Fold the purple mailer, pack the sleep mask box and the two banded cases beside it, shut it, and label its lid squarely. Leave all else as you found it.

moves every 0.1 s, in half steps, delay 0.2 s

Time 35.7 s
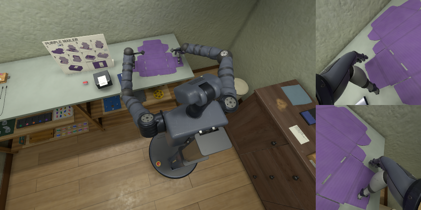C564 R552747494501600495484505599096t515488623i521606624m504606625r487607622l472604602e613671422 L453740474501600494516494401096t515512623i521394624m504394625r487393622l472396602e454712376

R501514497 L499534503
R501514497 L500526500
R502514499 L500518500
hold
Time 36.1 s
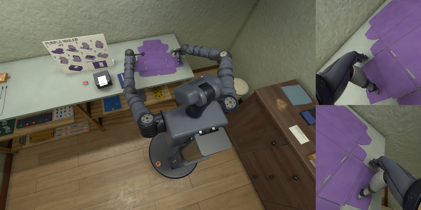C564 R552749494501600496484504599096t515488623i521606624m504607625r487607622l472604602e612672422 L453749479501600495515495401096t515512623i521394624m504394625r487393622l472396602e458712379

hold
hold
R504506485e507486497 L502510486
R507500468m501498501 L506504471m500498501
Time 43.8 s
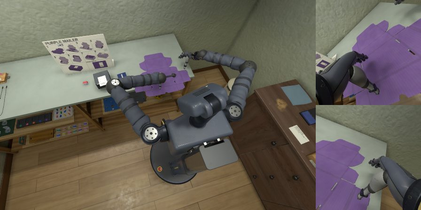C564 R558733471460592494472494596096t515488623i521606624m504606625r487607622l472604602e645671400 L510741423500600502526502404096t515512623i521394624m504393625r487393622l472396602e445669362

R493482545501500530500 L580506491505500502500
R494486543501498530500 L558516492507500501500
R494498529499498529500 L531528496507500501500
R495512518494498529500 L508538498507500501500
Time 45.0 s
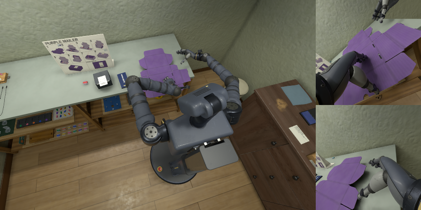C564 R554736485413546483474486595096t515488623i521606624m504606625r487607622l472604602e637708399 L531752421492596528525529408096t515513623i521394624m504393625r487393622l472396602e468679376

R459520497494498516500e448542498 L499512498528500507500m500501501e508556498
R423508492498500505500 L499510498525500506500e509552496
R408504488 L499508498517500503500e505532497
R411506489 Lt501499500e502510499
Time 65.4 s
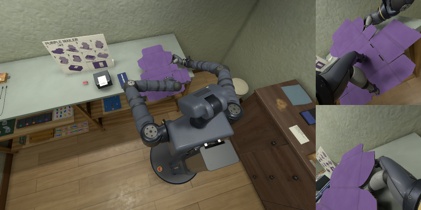C564 R527741478407531479474486595096t515484621i521606624m504606625r487607622l472604602e615691410 L533750419497599511528512405096t516513623i521395625m504391625r487393621l472396602e463688374

Rt499501501 L471512467524500509500m499513504e491506495
L460518466527500509500m499520505e488510493
Rt498501500 L463522478528500509500m499518504e493514494
Rt499502500 L472520489526500508500
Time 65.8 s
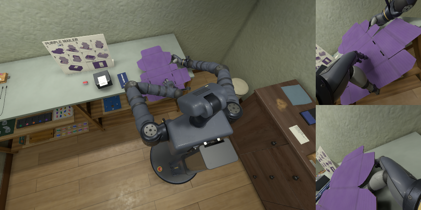C564 R526741478407531479473486595096t517484621i521606624m504606625r487607622l472604602e614691410 L530752413493596526532527409096t516513623i521395625m505376621r487393621l472396602e464691374

L484514499517500507500
L494508505509500505500
Rt499499499
Rt499500501
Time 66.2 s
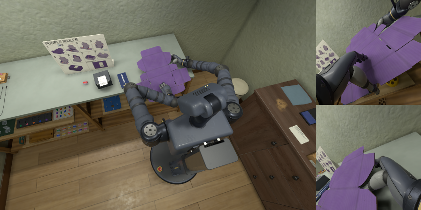C564 R526741478407531479474486595096t515486621i521606624m504606625r487607622l472604602e615691410 L524756411487589543530545416096t516513623i521395625m504393625r487393621l472396602e463693373

Rt500501502
hold
Rt501501501
hold
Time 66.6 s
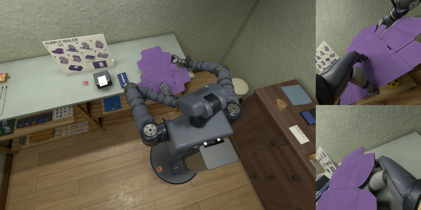C564 R526742478407531479474486595096t514487622i521606624m504606625r487607622l472604602e615691410 L523756411487589544529546416096t516513623i521395625m504393625r487393621l472396602e463694373

hold
hold
L498500505504496498500
L497500508505494497500
R500500504 L494500512504498498500
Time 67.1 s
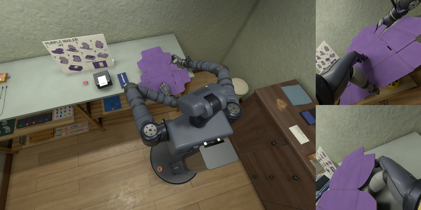C564 R526742478407531479474486595096t515488623i521606624m504606625r487607622l472604602e615691410 L524756411487589544529546416096t516513623i521395625m504393625r487393621l472396602e464694373

R499500507 L491496513500504500500
R498500510e494514501 L489494514498506501500t499499500
R498500510e496512497 L489492514496506502500t499498501
R498500510e495510498 L490492516496506502500
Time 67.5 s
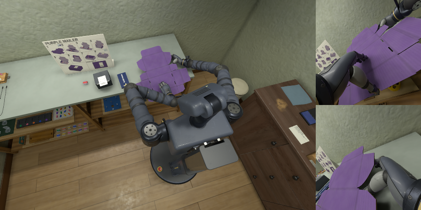C564 R526742479407531479474486595096t515488623i521606624m504606625r487607622l472604602e614691410 L522756414487588546531548418096t515514622i521395625m504393625r487393621l472396602e463694373

R498500510e491512500 L492494515498506501500t500497501
R500500509e493508499 L491494513498506501500
R499498507e496508500 L492494511498506501500
R498500505 L494496507
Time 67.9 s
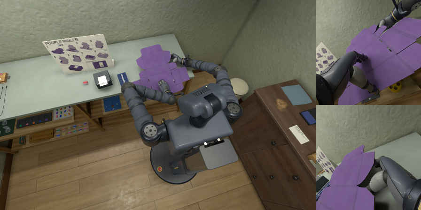C564 R525742482407531479473486595096t515488623i521606624m504606625r487607622l472604602e612694410 L520754418489589545526546415096t515513623i521395625m504393625r487393621l472396602e458689372

L498498505500502500500
hold
hold
Lt501498500
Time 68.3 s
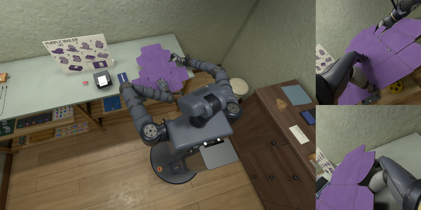C564 R525741482407531479473486595096t515488623i521606624m504606625r487607622l472604602e611695410 L519753419489589544524545414096t515512623i521395625m504393625r487393621l472396602e457688371

hold
Lt501499500
hold
Lt500499500
hold
Lt500500501
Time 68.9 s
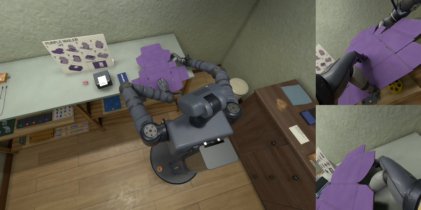C564 R525742482407531479474486595096t515488623i521606624m504606625r487607622l472604602e611695410 L519753419489589544524546414096t516511623i521395625m504393625r487393621l472396602e457688371

hold
Lt500501500
hold
hold
hold
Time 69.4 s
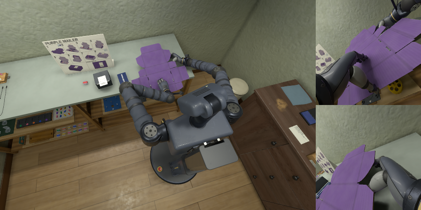C564 R525742482407531479474486595096t515488623i521606624m504606625r487607622l472604602e611695410 L519753419489589544524546414096t516512623i521395625m504393625r487393621l472396602e457688371

hold
hold
Rt500499500
hold
hold
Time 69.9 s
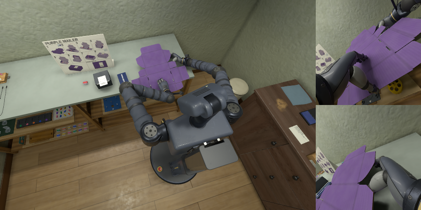C564 R525742483407531479474486595096t515488623i521606624m504606625r487607622l472604602e611695410 L519753419489589544524546414096t516512623i521395625m504393625r487393621l472396602e457688371

hold
Rt500501500
hold
hold
hold
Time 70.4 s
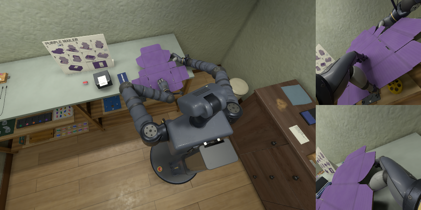C564 R525742482407531479474486595096t515487623i521606624m504606625r487607622l472604602e611695410 L519753419489589544524546414096t516512623i521395625m504393625r487393621l472396602e457688371

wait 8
Rt500498499
Rt500497499
Rt500496498
Rt500496498
hold
hold
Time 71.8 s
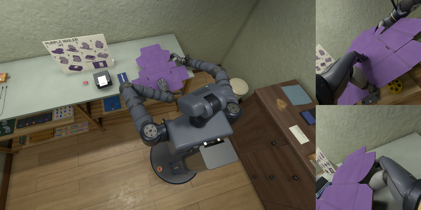C564 R525742483407531479474486595096t515484621i521606624m504606625r487607622l472604602e611695410 L519753419489589544524546414096t516512623i521395625m504393625r487393621l472396602e457688371

Rt501501500
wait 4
Rt500501500
hold
hold
hold
Rt499500500
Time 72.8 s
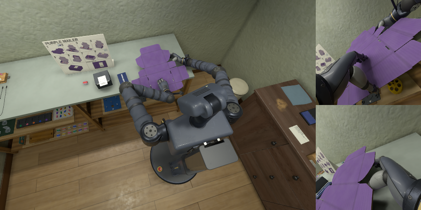C564 R525742483407531479474486595096t515484620i521606624m504606625r487607622l472604602e611695410 L519753419489589544524546414096t516512623i521395625m504393625r487393621l472396602e457688371

hold
hold
hold
hold
Rt501500500
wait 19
Rt501500500
hold
hold
hold
hold
hold
hold
hold
hold
hold
hold
hold
hold
Rt500500501
hold
Rt499500500
hold
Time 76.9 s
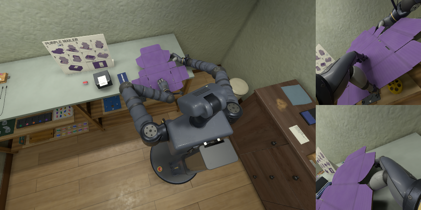C564 R525742483407531479474486595096t515485621i521606624m504606625r487607622l472604602e611695410 L519753419489589544524546414096t516512623i521395625m504393625r487393621l472396602e457688371

hold
Rt500501501
Rt501502502
Rt501502502
Rt501502501
hold
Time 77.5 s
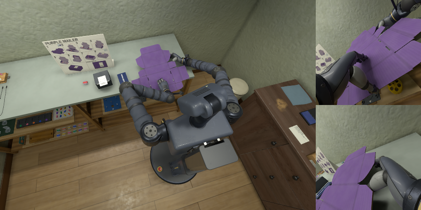C564 R525742482407531479474486595096t515486622i521606624m504606625r487607622l472604602e611695410 L519753419489589544524546414096t515512623i521395625m504393625r487393621l472396602e457688371

R502500499t500501500 L499498498503500501500
R504500500
R509500500t501499500 L501498497503500501500t499500500
R513500498t501499500
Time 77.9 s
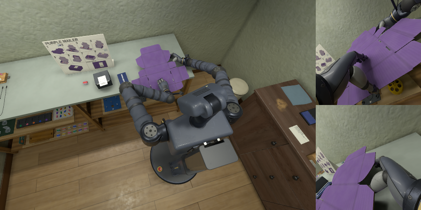C564 R525742482407531479474486595096t515488623i521606624m504606625r487607622l472604602e611695410 L519753419489588545523547415096t515512623i521395625m504393625r487393621l472396602e457688371

R516498497t500499500 L500500500
R516498497
R514500498t499500500
R513500498 Lt501499500
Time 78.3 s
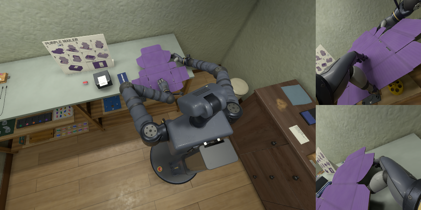C564 R528742482407531479474486595096t515487623i521606624m504606625r487607622l472604602e613695410 L519753419489588546523547415096t515513622i521395625m504393625r487393621l472396602e457688371

hold
Lt501498500
hold
Lt500498501
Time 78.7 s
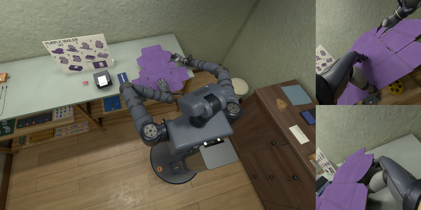C564 R530742482407531479474486595096t515488623i521606624m504606625r487607622l472604602e616694409 L519753419489588546523547415096t515513622i521395625m504393625r487393621l472396602e457688371

Lt500497501
Lt500496501
Lt501496501
hold
Lt501499500
